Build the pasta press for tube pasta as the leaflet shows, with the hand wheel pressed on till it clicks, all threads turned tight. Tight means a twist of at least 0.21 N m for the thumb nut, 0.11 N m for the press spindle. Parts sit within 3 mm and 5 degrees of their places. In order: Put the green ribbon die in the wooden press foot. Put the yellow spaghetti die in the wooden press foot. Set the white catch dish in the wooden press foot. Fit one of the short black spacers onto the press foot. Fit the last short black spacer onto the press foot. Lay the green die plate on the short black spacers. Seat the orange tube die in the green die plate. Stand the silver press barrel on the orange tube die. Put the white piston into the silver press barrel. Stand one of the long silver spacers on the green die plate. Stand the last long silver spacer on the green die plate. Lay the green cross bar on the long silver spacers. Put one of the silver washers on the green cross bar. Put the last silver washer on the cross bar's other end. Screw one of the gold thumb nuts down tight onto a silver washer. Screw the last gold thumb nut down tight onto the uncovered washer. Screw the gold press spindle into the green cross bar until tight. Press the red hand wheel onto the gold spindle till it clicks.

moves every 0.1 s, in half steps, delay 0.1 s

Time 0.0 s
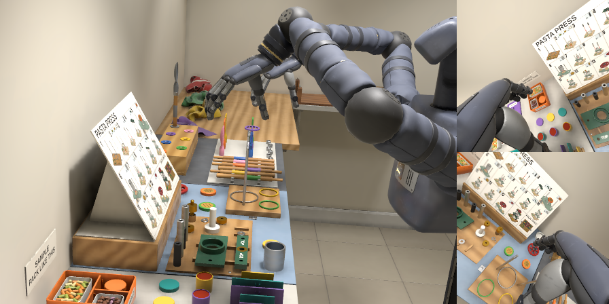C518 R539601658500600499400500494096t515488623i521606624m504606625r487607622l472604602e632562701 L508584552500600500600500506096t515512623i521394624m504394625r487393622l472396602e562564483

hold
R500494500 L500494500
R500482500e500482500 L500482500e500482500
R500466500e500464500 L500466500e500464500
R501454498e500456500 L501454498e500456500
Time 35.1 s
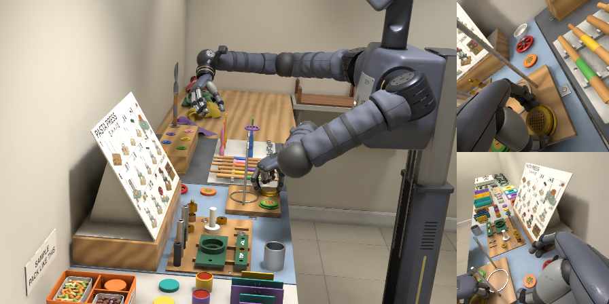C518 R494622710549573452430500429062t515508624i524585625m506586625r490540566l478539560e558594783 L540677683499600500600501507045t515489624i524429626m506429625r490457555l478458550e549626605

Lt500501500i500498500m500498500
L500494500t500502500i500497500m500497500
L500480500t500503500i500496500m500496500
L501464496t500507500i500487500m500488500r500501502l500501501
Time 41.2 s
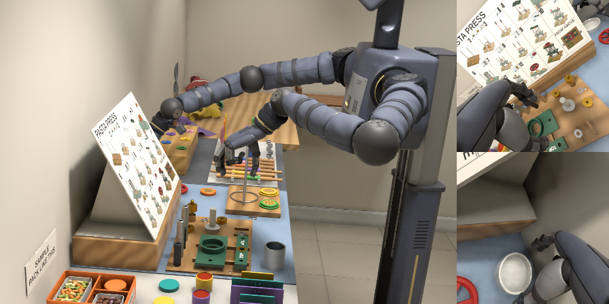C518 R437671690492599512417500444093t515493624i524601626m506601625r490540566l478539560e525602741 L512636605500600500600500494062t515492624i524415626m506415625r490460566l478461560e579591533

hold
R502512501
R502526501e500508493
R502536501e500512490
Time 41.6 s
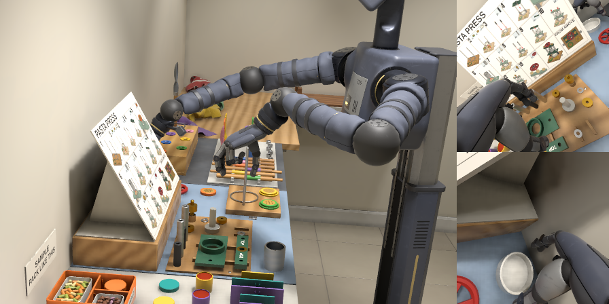C518 R438673690492599512417500444093t515493624i524601626m506601625r490540566l478539560e525602741 L513636605500600500600500494062t515492624i524415626m506415625r490460566l478461560e579591533

R500538500e503518487
R500534500e503518487
R500522500
hold
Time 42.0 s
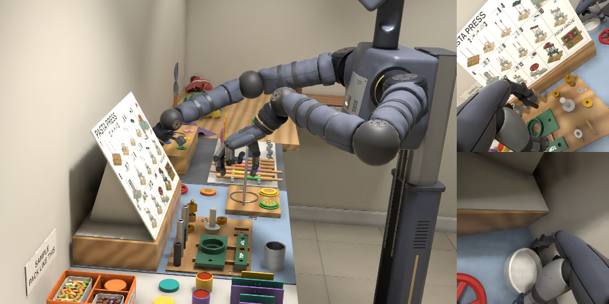C518 R438680690492599512417500444093t515493624i524601626m506601625r490540566l478539560e525606738 L512636605500600500600500494062t515492624i524415626m506415625r490460566l478461560e579591533

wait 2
R500500500
Rt500504500i500496500m500495500
hold
Rt500504500i500496500m500494501
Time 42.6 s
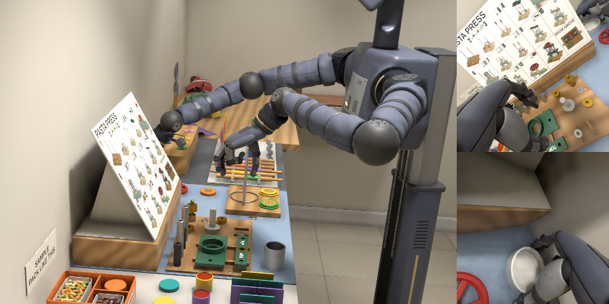C518 R438681690492599512417500444088t515495625i524598626m506598625r490540566l478539560e525607738 L513636605500600500600500494062t515492624i524415626m506415625r490460566l478461560e579591533

Rt500504500i500496500m500495501
Rt500504500i500496500m500495500
Rt500504500i500496500m500496500
Rt500504500i500496500m500496500
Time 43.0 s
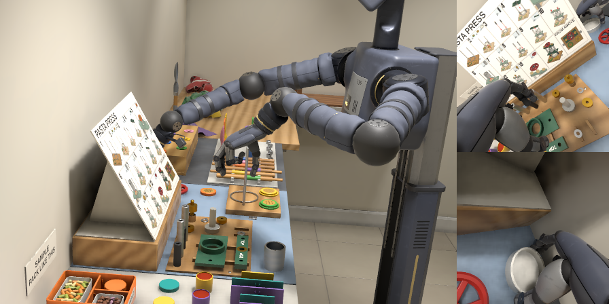C518 R438681690492599512417500444077t515500625i524593626m506592626r490540566l478539560e525607738 L513636605500600500600500494062t515492624i524415626m506415625r490460566l478461560e579591533

Rt500499500i500496500m500501500
Rt500503500i500499500m500499499
Rt500510500i500498500m500496499r500500498l501501498
Rt500517501i500496501m500493500r500500497
Rt500515501i499494501m500493500r500500497l501501497
R500496500t500515500i499491500m500491499r500500497
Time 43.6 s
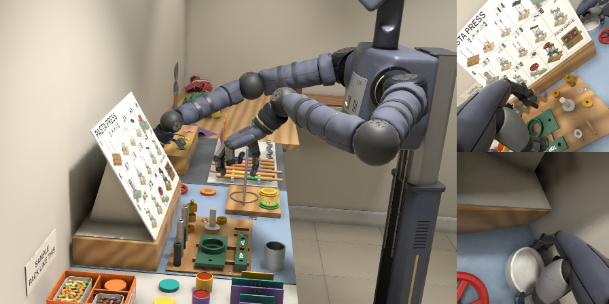C518 R438681690492599512417500444074t515502624i524592626m506591625r490540564l479539558e525607738 L513636605500600500600500494062t515492624i524415626m506415625r490460566l478461560e579591533

R500482500m500490499r500500497l501500498
R501462498r500500497l500500498
R515446497i500493500r500500497l500500498
R532438494
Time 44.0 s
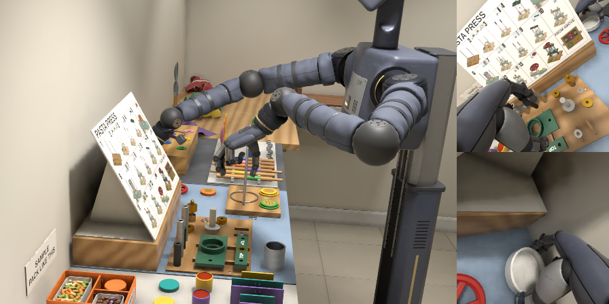C518 R438677690492599512417500444073t515502624i524591625m506590625r490540561l479540555e525604740 L512636605500600500600500494062t515492624i524415626m506415625r490460566l478461560e579591533

R558442487m500492499r500501497l500501498
R580452481e518466562
R593460478e519472555
R595464477t501516500r500501499l500501498e521480549
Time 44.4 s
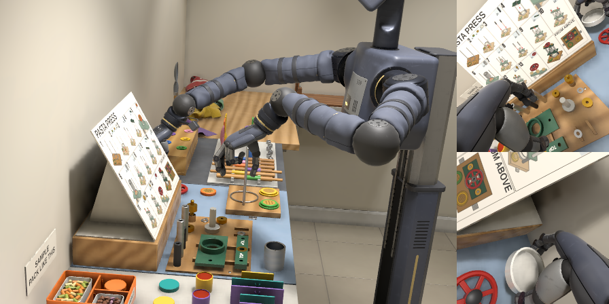C518 R450665687492599512417500444073t515502624i524591625m506590625r490541558l478541553e527597752 L512636605500600500600500494062t515492624i524415626m506415625r490460566l478461560e579591533

R595468477e520486540
R595468477e517488533
R597468476r500501499e515488529
R598468477e511490521
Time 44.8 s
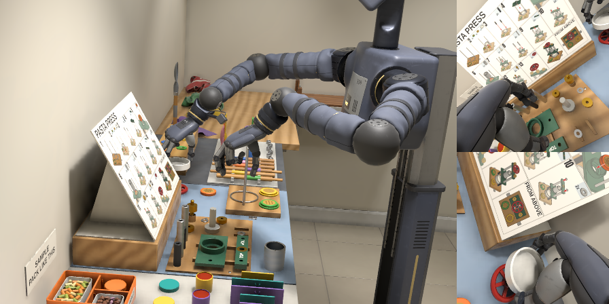C518 R471657682491599512417499444073t516502624i524591625m506590625r490542557l478542551e532594761 L513636605500600500600500494062t515492624i524415626m506415625r490460566l478461560e579591533

R597466479e507490513
R595464477500500500500e504490508
R593464478e500490503
R594466479e496494495
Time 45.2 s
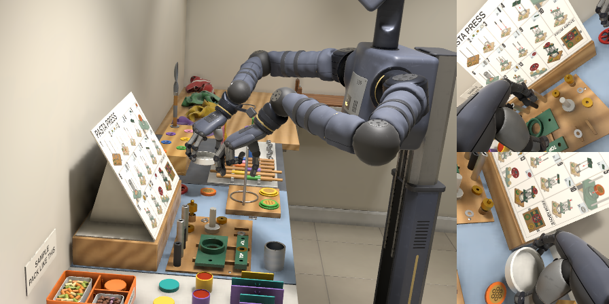C518 R492650678491599511417499444073t516502624i524591625m506590625r490542556l478542551e534591765 L513636605500600500600500494062t515492624i524415626m506415625r490460566l478461560e579591533

R594470479e491492488
R593482481
R578508484
R557538488
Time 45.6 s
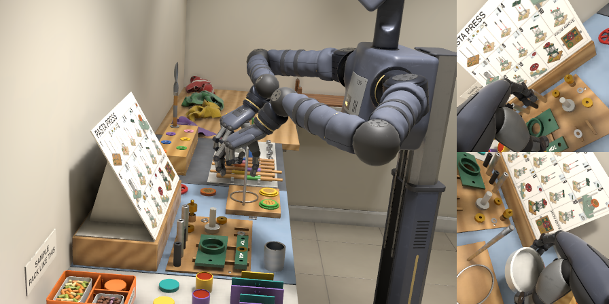C518 R513643673491599511417499444073t516502624i524591625m506590625r490542556l478542551e532590763 L513636605500600500600500494062t515492624i524415626m506415625r490460566l478461560e579591533

R535570494
R520590497e506550489
R508596499e509550492
R503588500e512548494
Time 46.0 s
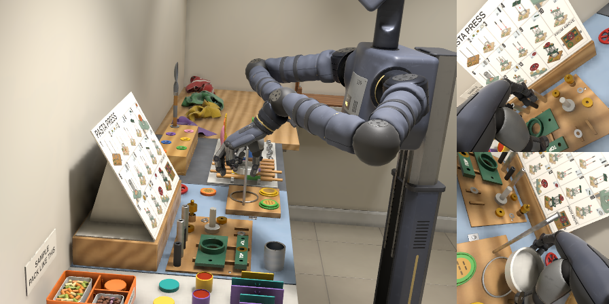C518 R522657672491599511417499444073t516502624i524591625m506590625r490542556l478542551e532600760 L513636605500600500600500494062t515492624i524415626m506415625r490460566l478461560e579591533

R503566500e511536496
R503542500e507522498
R500520500
R500506500
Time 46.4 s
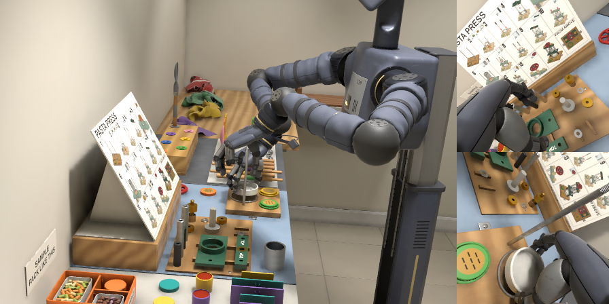C518 R522672672492599511417499444073t516502624i524591625m506590625r490542556l478542551e534608759 L513636605500600500600500494062t515492624i524415626m506415625r490460566l478461560e579591533

hold
hold
R499500502501500498500
R498502503502500497500
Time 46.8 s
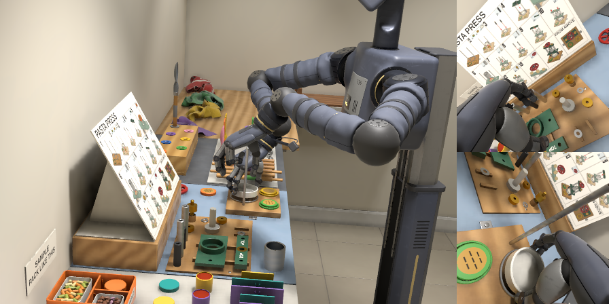C518 R522673672492599512417500444073t516502624i524591625m506590625r490542556l478542551e534608759 L513636605500600500600500494062t515492624i524415626m506415625r490460566l478461560e579591533

R499506502
R500512500
R502514501
R502512501
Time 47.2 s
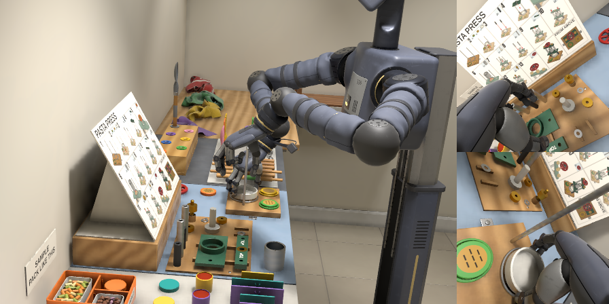C518 R522675672493599513417501444073t516502624i524591625m506590625r490542556l478542551e534609759 L513636605500600500600500494062t515492624i524415626m506415625r490460566l478461560e579591533

R500508500
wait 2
Rt499516500i499493501r499501500
Lt501502500i499497500m500505499
Lt500509501i496490501m499521490
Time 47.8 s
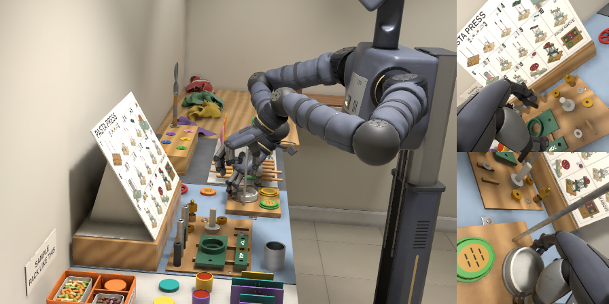C518 R522677672493599512417501444073t516502624i524591625m506590625r490543556l478542551e535610758 L513636605500600500600500494062t515492624i524415626m506415625r490460566l478461560e579591533

Lt500516500i493484499m499534472
Lt500517499i493484498m500532458
Lt500511498m501518467
Lm501506483
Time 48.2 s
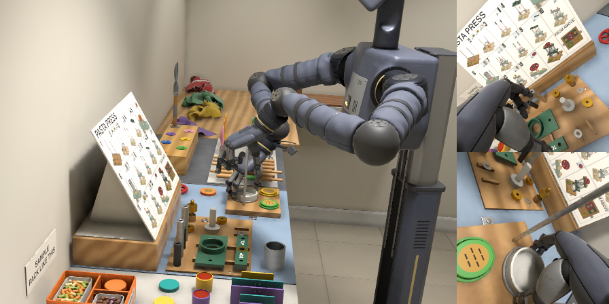C518 R522677672493599512417501444073t515502624i524591626m506590625r489543556l478542551e535610759 L513636605500600500600500494068t515507624i517399625m505450596r490460566l478461560e579591533

Lm500502493
Lm500500494
Lm500500496
hold
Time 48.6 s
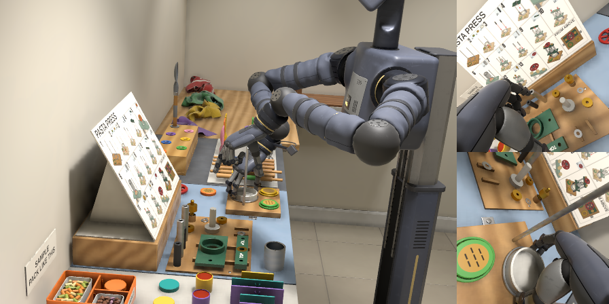C518 R522677672493599512417501444073t515502624i524591626m506590625r489543556l478542551e535610759 L513636605500600500600500494071t515512623i516395624m506457577r490460566l478461560e579591533

hold
hold
hold
hold
Rt501515500i499493500
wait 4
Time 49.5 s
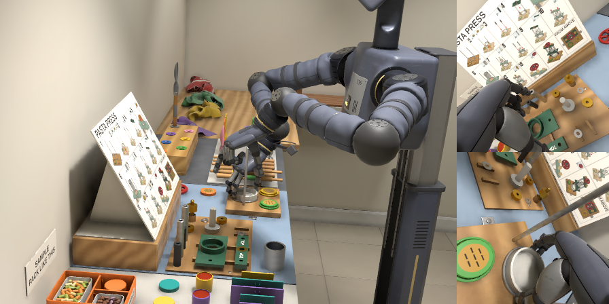C518 R522677672493599512417501444073t515502624i523591625m506590625r489543556l478542551e535610759 L513636605500600500600500494072t515512623i516395624m506456575r490460566l478461560e579591533

Rt500513500i499494500m500494500 L494508491504492501500t500493501i499507501
R500498500t500505500i500498500m500498500 L489518484510484500500t500484501i499517501
Rt500499500i500501500m500501500 L484524478520468500500t500485501i499516501
R500494500t500498500i500502500m500502500 L481530473528452503500t500488500i500513500
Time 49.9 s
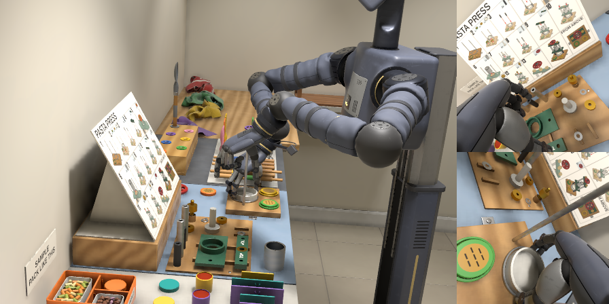C518 R522677672493599512417501444075t515501624i523591625m506590625r489543556l478542551e535610759 L511638603500600506600500503054t515500624i515408625m506456575r490460566l478461560e580592533

R502480501t500497500i500503500m500503500 L482532471532446507500t500487500i500513500
R500462500t500496500i500504500m500504500 L482534471533444510500t500486500i500513500
R498438499t500496500i500505500m500507500r500500503l500499501e487464500 L482534471530442513500t500488500i500512500e520524497
R495414496i500504500m500505500r500498506l501498505e484450501 L482536474529442518500t500490500i500511500e513524500
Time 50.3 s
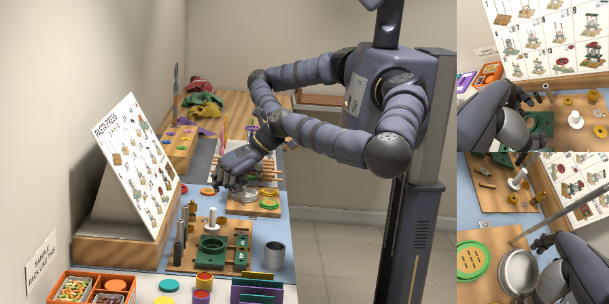C518 R522670672493599512417501444083t515497624i523596625m506595625r489543556l478542551e534608759 L506645597487595527590500543030t515484624i515424625m506456574r490460566l478461560e585597531

R488406493494498495500r500499504l501499504e491446511 L483536477527442521500t500491500i500505500
R476408492486496489500r501497504l501498504e502442524 L481536478525442524500t500498500i500504500
R461416495479494484500r501498504l500499504e515450539 L479534481522442527500t500497500
R449426501475494481500l500499504e525458547 L479536484521442529500t501497499i501504499
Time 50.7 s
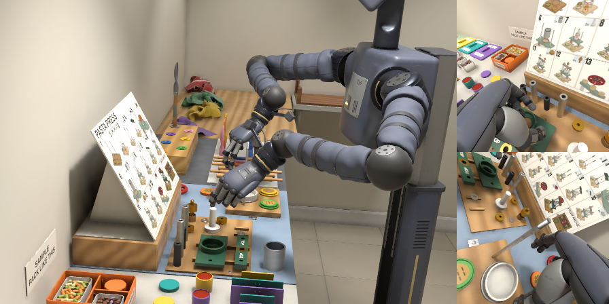C518 R518650670498600505418501442089t515495624i524599625m506598625r490540562l479539556e533596762 L501653592458585533563501578018t515476625i515431625m506457574r490460566l478461560e587604532

R439438517471492478500r500500502l500500502 L476536489517442531500t502487497i502513497m500500498r500500498l500499498
R438446535470492477500r500501501l501500501 L474536491513442533500t500496499i500504499m500500499r499500500l501500500
R441452553470494477500 L474532495510444533500t501489498i501510498m500500498r500500498l501500498e474588563
R449458567471494478500 L473530499507448530500t499506502i499493502m500500501r500500501l500500501e486600575
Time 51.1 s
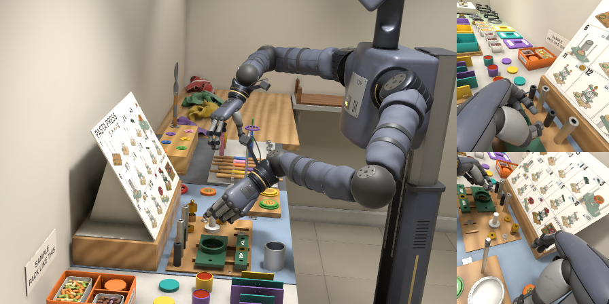C518 R506637674515598485422502438089t515495624i524599625m506599625r491540565l479539559e540588773 L494660588428568517524500597006t516468623i516439624m506457573r490460565l479461559e583617540

R460462575471492478500 L476526499503466520500l500500501e496580565
R468462578471492478500 L480520500500484510500e502548544
R474462581473492477500 L488510499499494504500e501522521
R479464580473492477500 L496504499500498500500t500501500
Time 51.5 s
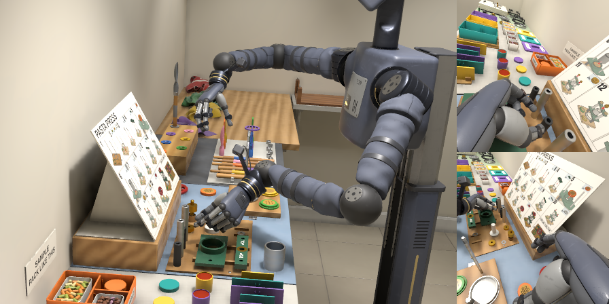C518 R497627691532588466425501433089t515495624i524599625m506599625r491540566l479539559e551587784 L489665588418557502502500600014t515473625i516433625m506457574r490460566l479461559e581634553

R483470578474492475500
R487478573477492477500 L500498500
R490492556485494486500
R496504535
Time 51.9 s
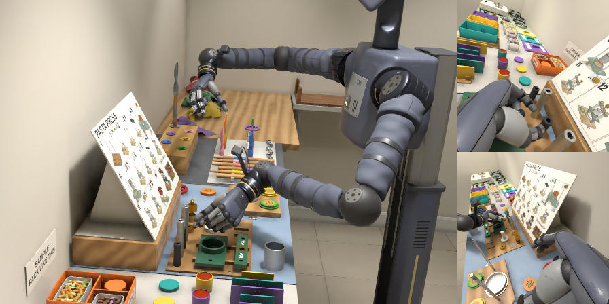C518 R494621707547574453429500429089t515495624i524599625m506599625r491540566l479539559e556589787 L489665588418558501502500600014t515474625i516433625m506457574r490460566l479461559e581635554

R501506516
hold
hold
hold
L490508500e501512511
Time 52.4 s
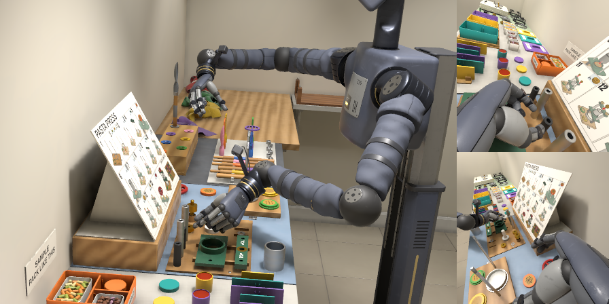C518 R494622710548573452430500429089t515495624i524599625m506599625r491540566l479539559e557590788 L489665588418558501502500600014t515474625i516433625m506457574r490460566l479461559e581635554

L479518501e505524524
L472524504e502528530
L469524501e498526532
R500500500498500499500 L474520501e497518523
